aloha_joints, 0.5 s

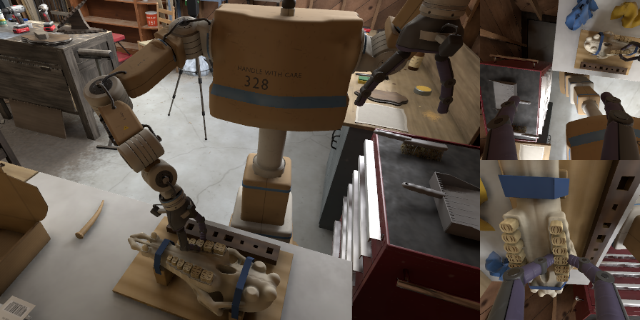R joints 69 33 -86 85 -62 -5 -34, 419 -164 157, 7 36 -93, -99 17 -1, 17, tips 0 -16 145, 0 18 145. L joints 158 15 -130 91 -81 64 -123, 340 228 575, 0 0 -100, 0 -100 0, 126, tips 0 75 146, 0 -74 147. Torso joints 698. Base. Camera 858 -9 806, -78 -9 -62, -15 99 3
[2.761, 0.261, -2.263, 1.591, -1.413, 1.109, -2.150, 1.00, 0.000, 0.075, 0.146, 0.000, -0.074, 0.147, 1.200, 0.584, -1.499, 1.489, -1.076, -0.096, -0.600, 0.14, 0.000, -0.016, 0.145, 0.000, 0.018, 0.145, 0.698, 0.000, 0.000, 0.000]

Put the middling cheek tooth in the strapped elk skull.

[2.765, 0.264, -2.260, 1.596, -1.415, 1.110, -2.148, 1.00, 0.000, 0.075, 0.146, 0.000, -0.074, 0.147, 1.207, 0.589, -1.493, 1.508, -1.092, -0.098, -0.583, 0.51, 0.000, -0.044, 0.146, 0.000, 0.042, 0.147, 0.698, 0.000, 0.000, 0.000]
